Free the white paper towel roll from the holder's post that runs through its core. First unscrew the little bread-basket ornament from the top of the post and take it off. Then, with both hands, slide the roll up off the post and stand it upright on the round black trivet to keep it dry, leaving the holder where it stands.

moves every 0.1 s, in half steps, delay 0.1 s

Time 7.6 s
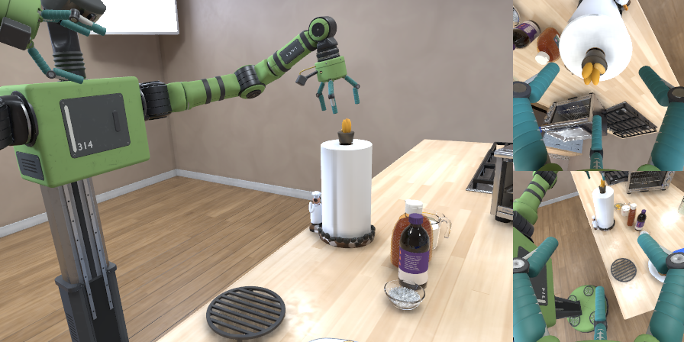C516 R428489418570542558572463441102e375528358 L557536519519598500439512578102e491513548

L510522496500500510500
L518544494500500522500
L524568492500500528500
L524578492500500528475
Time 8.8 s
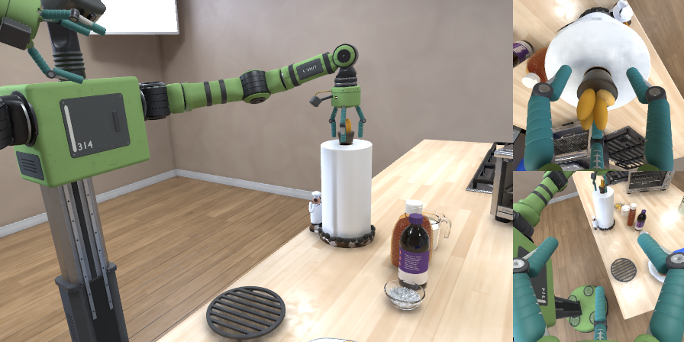C516 R428489418570542558572463441102e375528358 L562556518500600500438500579077e496517536

L500500500500500500460
L500500500500500500460
L500500500500500500467
hold
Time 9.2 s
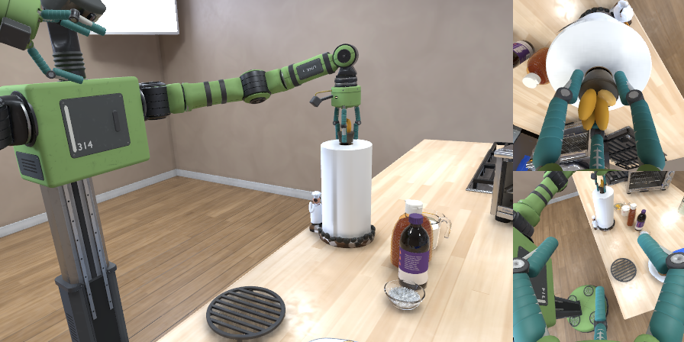C516 R428489417570542558572463441102e375528358 L561556518500600500438500579046e496517536

hold
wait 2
L500500502500456500500
L500500502500410500500
L500500502500372500500
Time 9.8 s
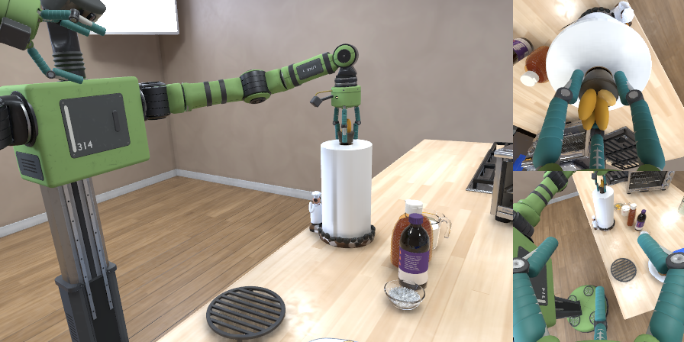C516 R428489417570542558572463441102e375528358 L561556518500600500431500572046e496517536

L500500502500356500500
L500500502500354500500
L500500502500352500500
L500500502500352500500
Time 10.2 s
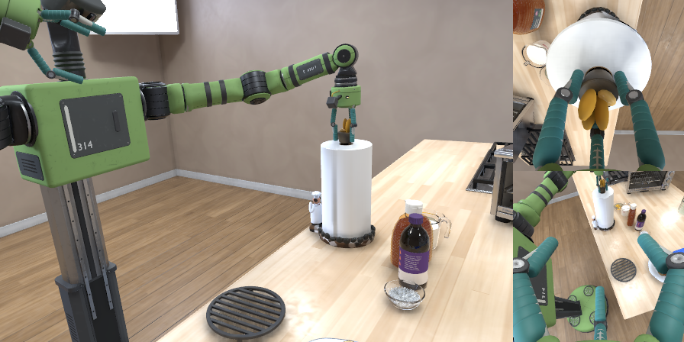C516 R428489417570542558572463441102e375528358 L561556518500600500400500494046e496517536

L500502502500352500500
L500502502500352500500
L500502502500352500500
L500502502500352500500
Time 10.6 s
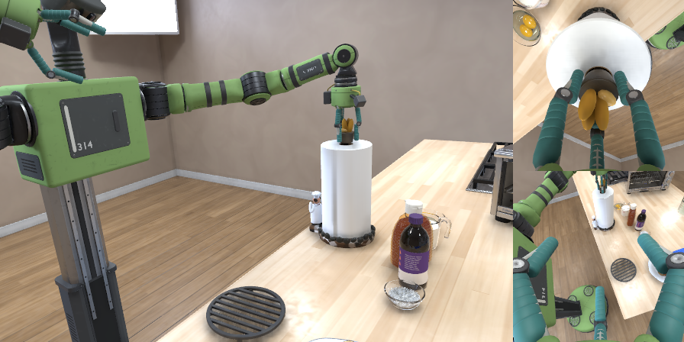C516 R428489417570542558572463441102e375528358 L561556518500600500428500431046e496518536

L500502502500352500500
L500502502500352500500
L500502502500352500500
L500502502500352500500
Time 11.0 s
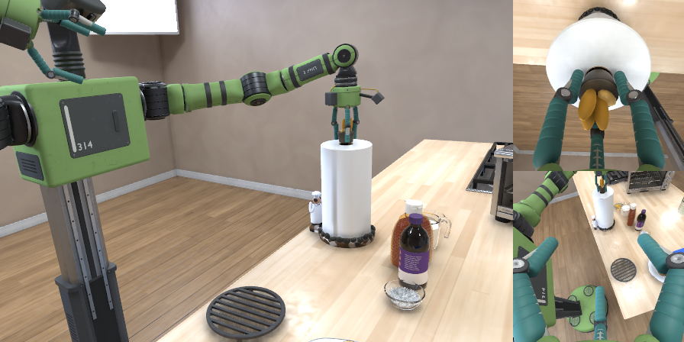C516 R428489417570542558572463441102e375528358 L562556518500600500501500400046e496518535

L500502502500352500500
L500502502500352500500
L500502502500352500500
L500502502500352500500
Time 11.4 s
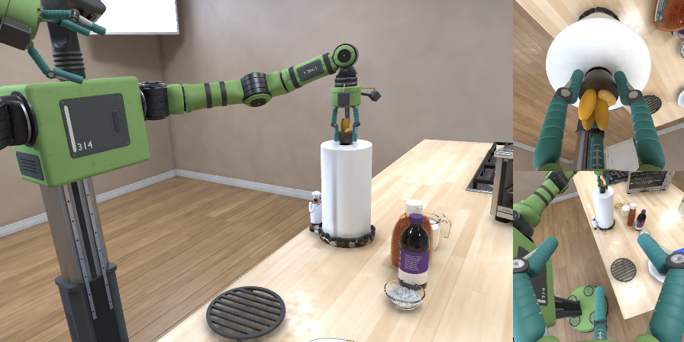C516 R428489417570542558572463441102e375528358 L561556518500600500579500439046e497519534

L500502502500350500500
L500502502500350500500
L500502502500352500500
L500502502500352500500
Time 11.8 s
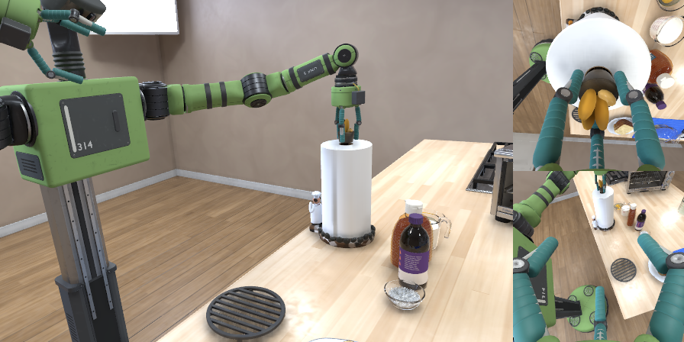C516 R428489417570542558572463441102e375528358 L561556518500600500599500516046e497519534

L500502502500360500518
L500502502500396500500
hold
hold
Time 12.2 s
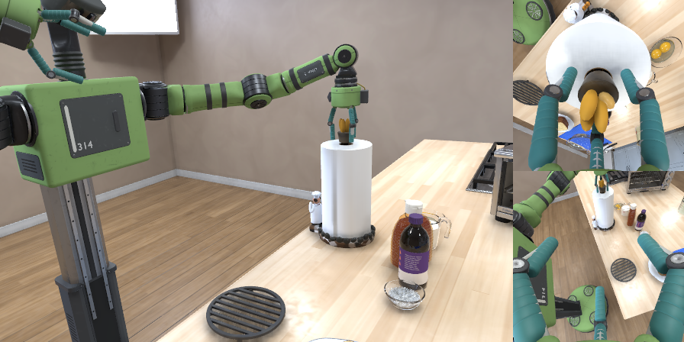C516 R428489418570542558572463441102e375528358 L561556518500600500570500571064e497520534

L500500498500500500500
L500500498500542500500
L500500498500584500500
L500500500500618500500
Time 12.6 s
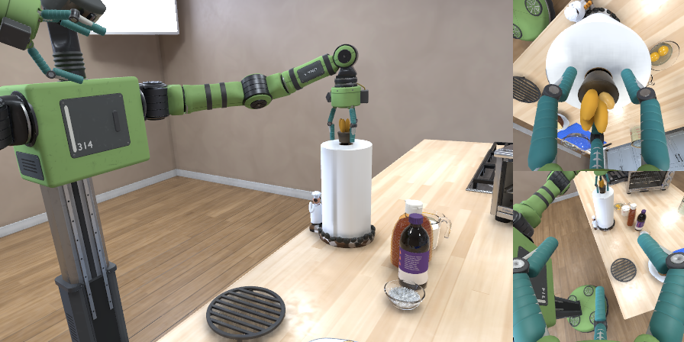C516 R428489417570542558572463441102e375528358 L561556518500600500575500566064e497520534

L500500500500634500500
L500500502500638500500
L500498500498640500500
L500498500498640500500
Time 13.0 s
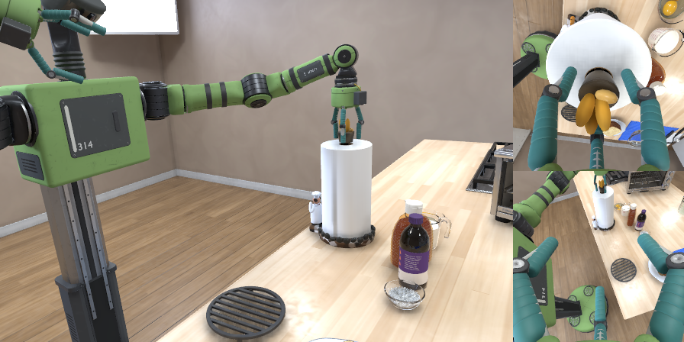C516 R428489418570542558572463441102e375528358 L561556518500600500600500491064e497519534

L500500500500640500500
L500500500500642500500
L502500500500642500500
L502500500500642500500
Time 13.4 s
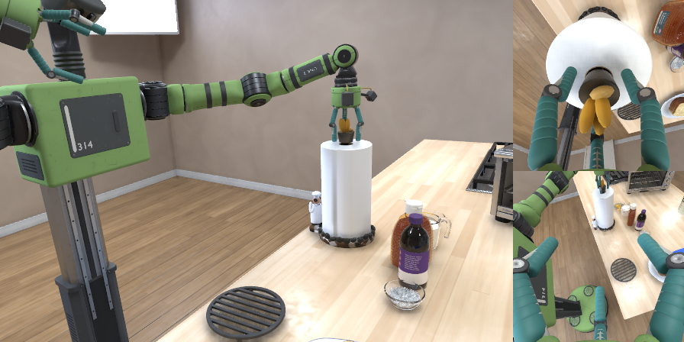C516 R428489418570542558572463441102e375528358 L561556518500600500565500424064e497518535

L500500500498640500500
L500500500500640500500
L500500500500640500500
L500500500500640500500
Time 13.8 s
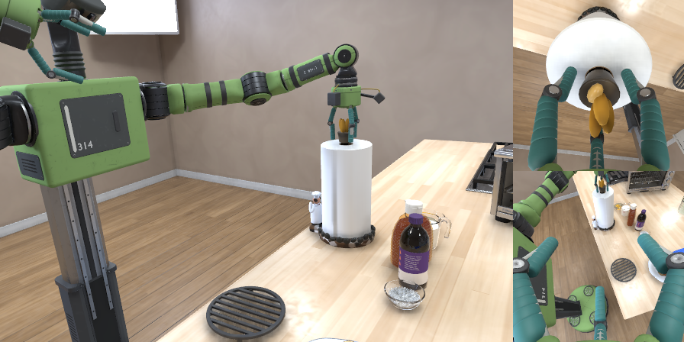C516 R428489418570542558572463441102e375528358 L562556518500600500504500400064e496518535

L500500500500640500500
L500500500498640500500
L500500500500640500500
L500500500498640500500
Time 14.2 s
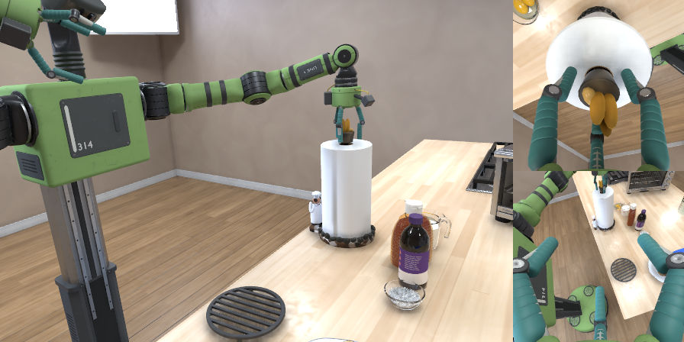C516 R428489418570542558572463441102e375528358 L562556518500600500426500432064e496517535

L500500500500640500500
L500500500500640500500
L500500500500634500500
L500500500500598500500
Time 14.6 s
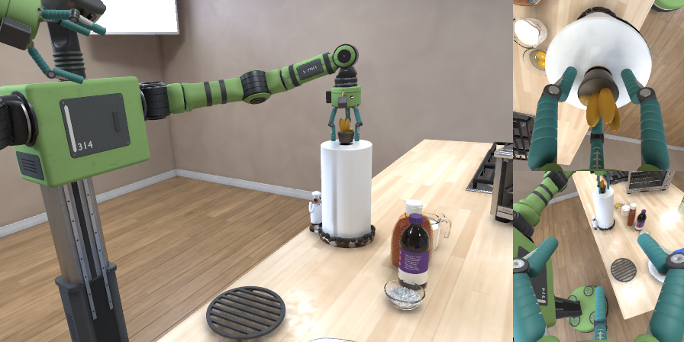C516 R428489418570542558572463441102e375528358 L562556518500600500400500502064e496517536

L500500500500556500500
L500500500500522500500
L500500500500506500461
hold
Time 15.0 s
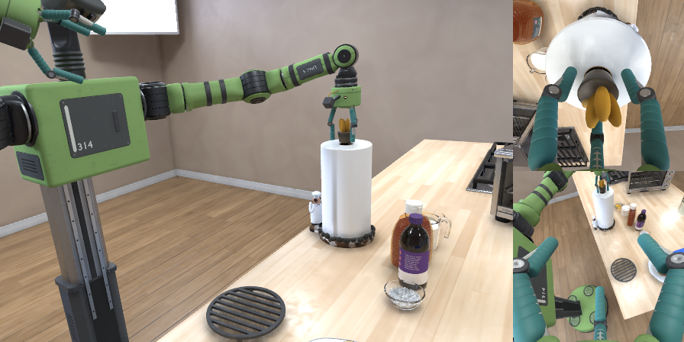C516 R428489418570542558572463441102e375528358 L562556518500600500404500527064e496516536

hold
hold
L500500502
hold
L500500502500500500500
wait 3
L500500502500458500500
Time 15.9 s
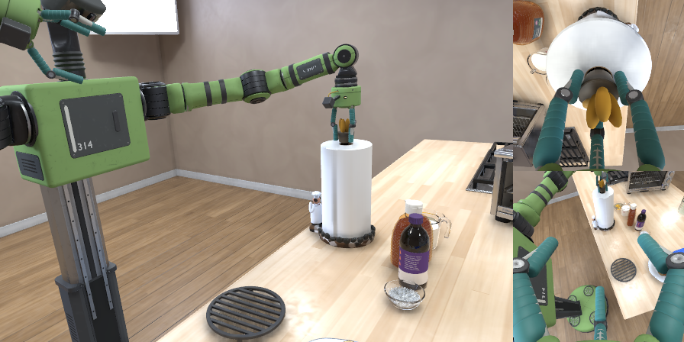C516 R428489417570542558572463441102e375528358 L562556518500600500404500527046e496516536

L500500502500414500500
L500500502500378500500
L500500502500364500500
L500500502500362500500
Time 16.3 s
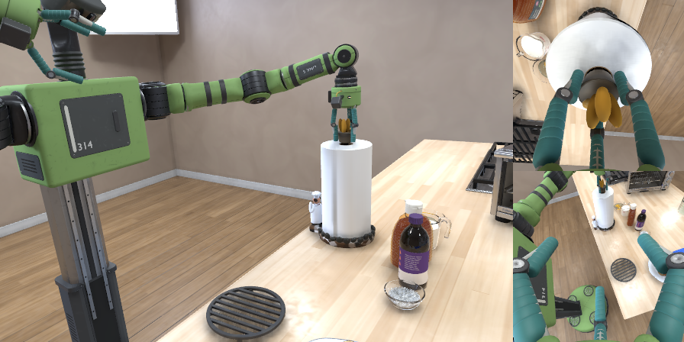C516 R428489417570542558572463441102e375528358 L562556518500600500400500493046e496517536

L500500502500360500500
L500500502500360500500
L500500502500360500500
L500500502500360500500
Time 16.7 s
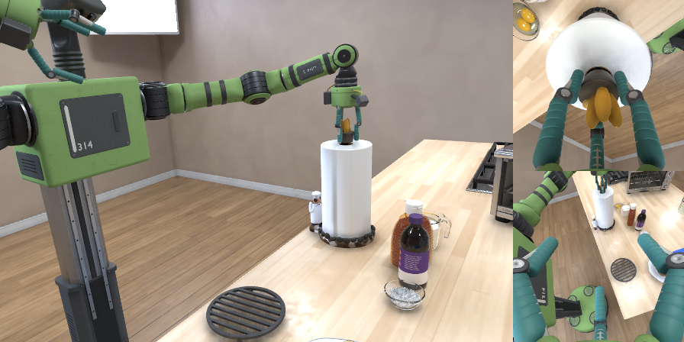C516 R428489417570542558572463441102e375528358 L561556518500600500440500420046e496517536

L500500502500360500500
L500500502500360500500
L500500502500358500500
Re500502500 L500500502500358500500e502510494
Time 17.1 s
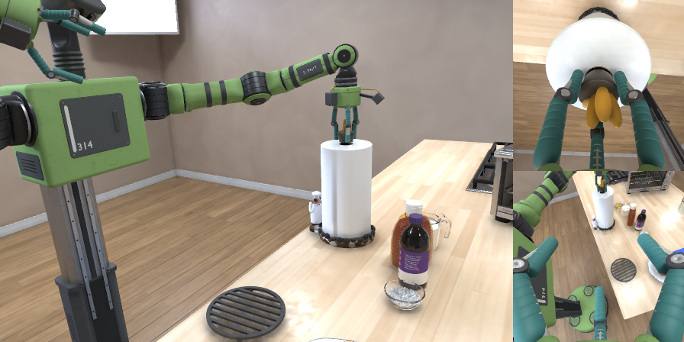C516 R428489417570542558572463441102e375528358 L561556518500600500503500400046e496518535

L500500502500358500500
L500500502500360500500
L500500502500360500500
L500500502500360500500
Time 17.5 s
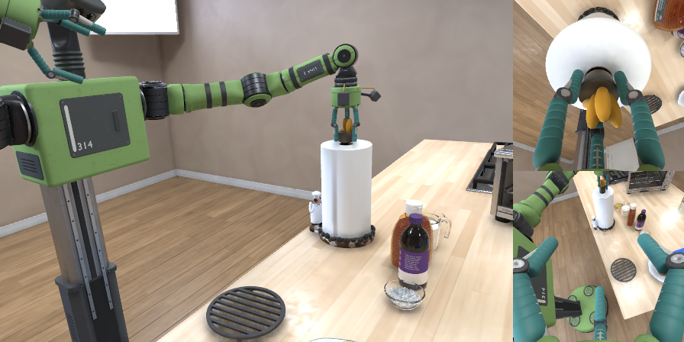C516 R428489417570542558572463441102e375528358 L561556518500600500578500438046e497519535

L500500502500360500500
L500500502500360500500
L500500502500360500500
L500500502500360500500
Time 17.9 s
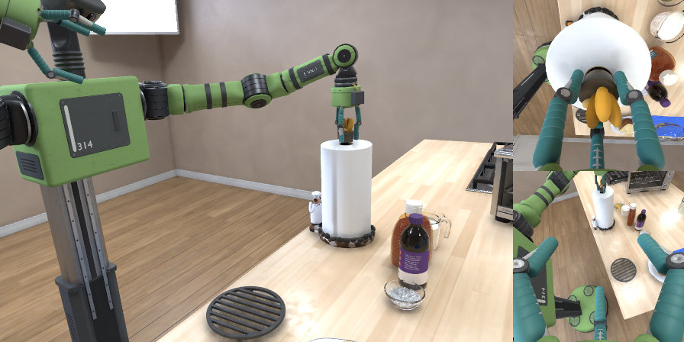C516 R428489417570542558572463441102e375528358 L561556518500600500600500500046e497520534

L500500502500366500518
L500502502500402500500
L500500500500444500500
hold
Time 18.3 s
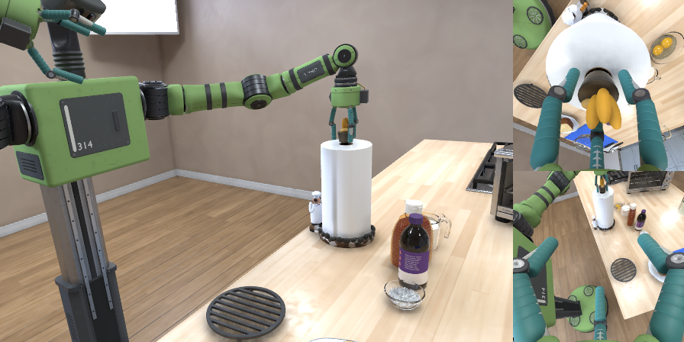C516 R428489417570542558572463441102e375528358 L561556518500600500575500566064e497520534

L500500498500502500500
L500500498500542500500
L500500500500584500500
L500500500500618500500
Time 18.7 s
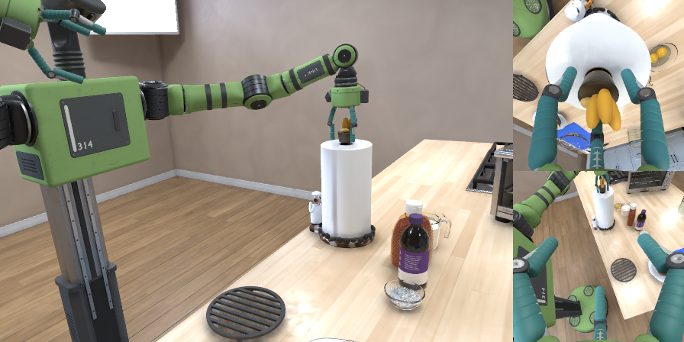C516 R428489417570542558572463441102e375528358 L561556518500600500575500566064e497520534

L500500502498634500500
L500500500500638500500
L500500500500640500500
L500500500500640500500
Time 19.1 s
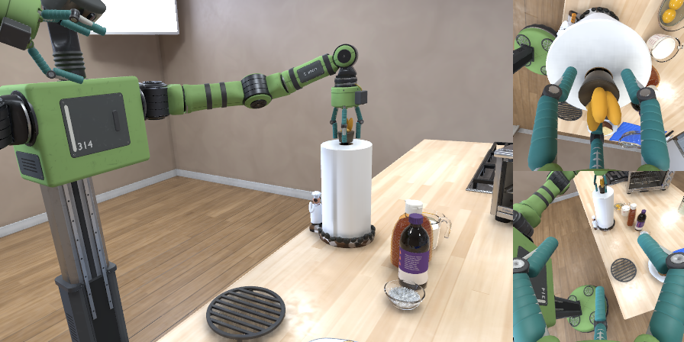C516 R428489418570542558572463441102e375528358 L561556518500600500600500501064e497520534

L500500500500640500500
L500500500500640500500
L500500500500640500500
L500500500500642500500
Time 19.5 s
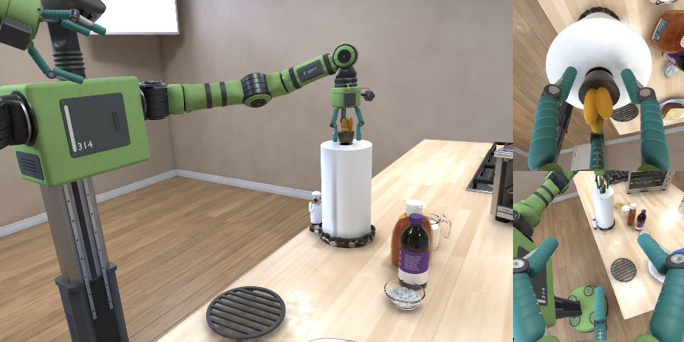C516 R428489418570542558572463441102e375528358 L561556518500600500572500431064e496519535

L502500500500642500500
L502500500500640500500
L500500500500640500500
L500500500500640500500
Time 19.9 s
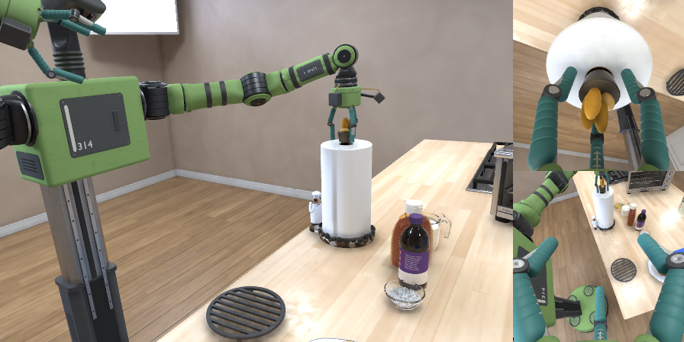C516 R428489418570542558572463441102e375528358 L562556518500600500513500401064e496518535

L500500500500640500500
L500500500500640500500
L500500500500640500500
L500500500500640500500
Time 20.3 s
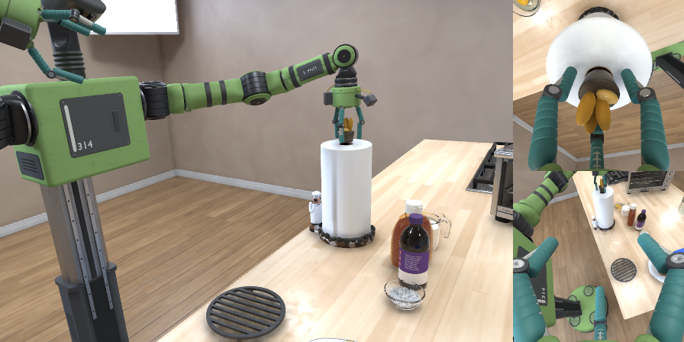C516 R428489418570542558572463441102e375528358 L562556518500600500433500426064e496517536

L500500500500642500500
L500500500500642500500
L500498500500634500500
L500500500500598500500
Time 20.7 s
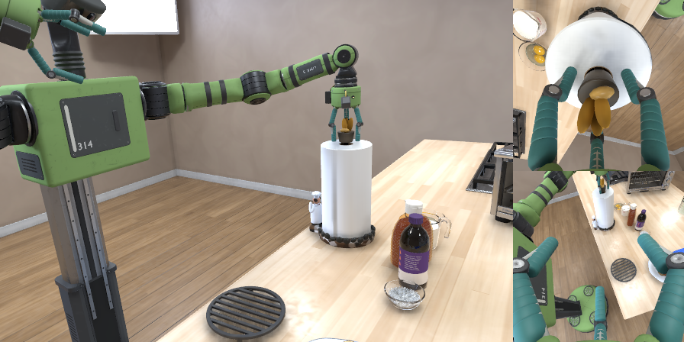C516 R428489418570542558572463441102e375528358 L562556518500600500401500484064e496517536

L500500500
hold
L500500500500506500461
hold
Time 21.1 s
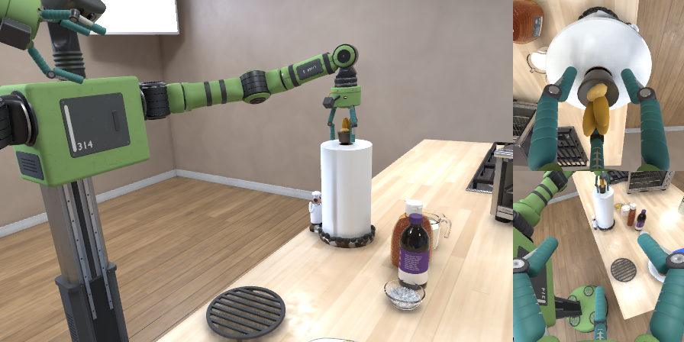C516 R428489418570542558572463441102e375528358 L562556518500600500404500526064e496517536

hold
hold
hold
hold
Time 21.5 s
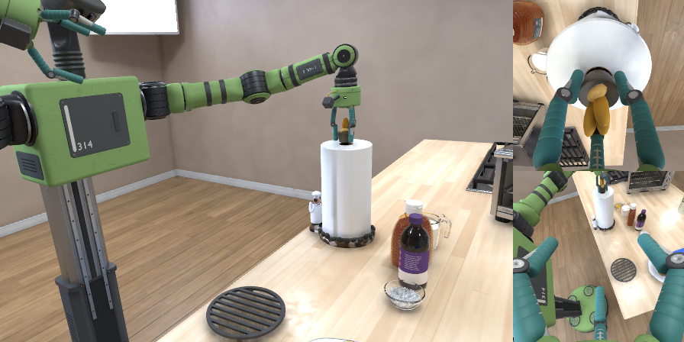C516 R428489417570542558572463441102e375528358 L561556518500600500404500527046e496517536

hold
L500500502
hold
L498500504
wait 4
L498500504500456500500
L498500504500414502500
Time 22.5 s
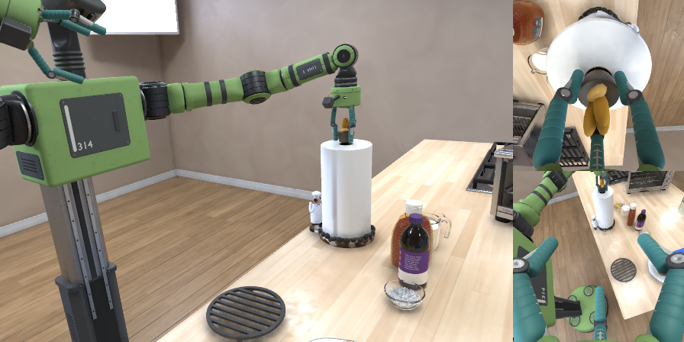C516 R428489417570542558572463441102e375528358 L561556518500600500404500527046e496517536

L498500504500378502500
L498500504500364502500
L498500502500360500500
L498500502500358500500
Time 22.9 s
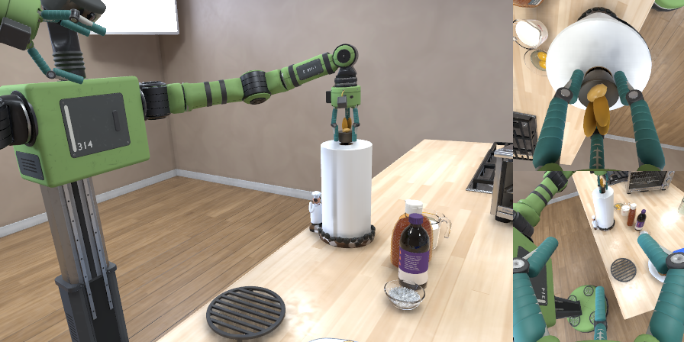C516 R428489417570542558572463441102e375528358 L561556518500600500403500475046e496517536

L498500504500358500500
L498500504500358502500
L498500504500358502500
L498500504500358500500
